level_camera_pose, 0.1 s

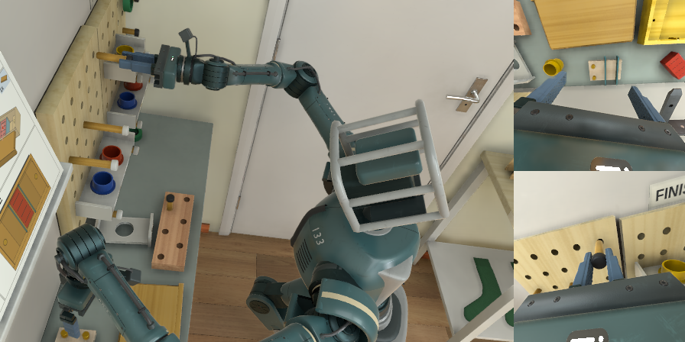R -189 649 923, -100 0 1, 1 0 100, 22. L -168 890 430, 0 100 0, -28 0 -96, 110. Base. Camera 1133, 13 72 68, 98 -18 0
R453662481400500501501500600022 L458723357500600500472500404110 B500500500

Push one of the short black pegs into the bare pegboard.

R450663481400500502502500600001
